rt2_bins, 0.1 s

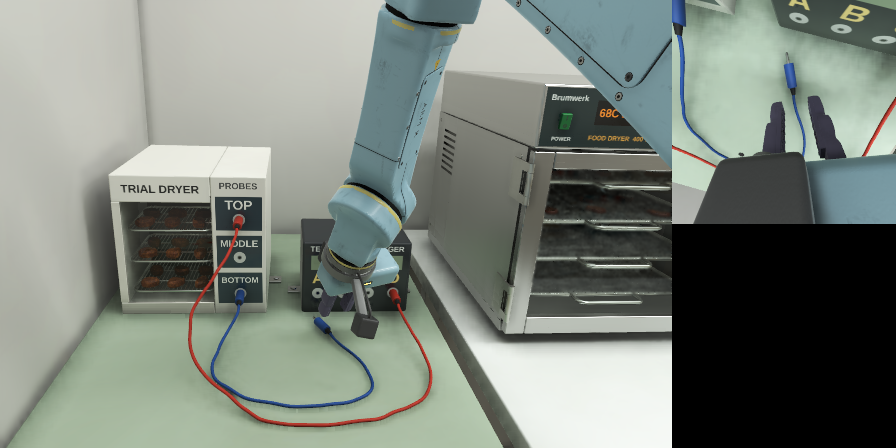R 624 169 57, 41 19 -89, 42 -91 0, 25. Camera -14 233 396, 94 -10 -32, -10 -99 4

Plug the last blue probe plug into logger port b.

0 130 128 125 128 128 128 168
